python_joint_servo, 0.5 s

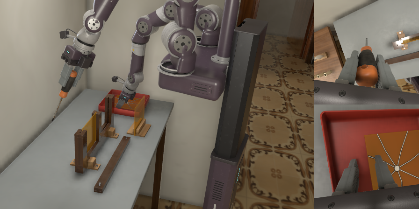R joints 3 85 28 64 -160 28 -39, 502 -251 36, 47 -19 -86, 19 -93 31, 33. L joints 34 -1 36 115 0 8 126, 367 392 423, 31 21 -93, -30 -91 -30, 33. Torso joints 936. Base. Camera -326 1354 928, 32 -84 -44, -92 -39 8
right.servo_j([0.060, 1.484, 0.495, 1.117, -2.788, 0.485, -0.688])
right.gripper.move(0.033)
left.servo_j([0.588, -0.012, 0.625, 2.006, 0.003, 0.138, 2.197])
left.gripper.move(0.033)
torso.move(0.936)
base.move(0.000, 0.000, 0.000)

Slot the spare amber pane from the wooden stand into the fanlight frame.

right.servo_j([0.055, 1.414, 0.521, 1.173, -2.781, 0.500, -0.665])
left.servo_j([0.588, -0.013, 0.625, 2.007, 0.005, 0.138, 2.195])
left.gripper.move(0.000)
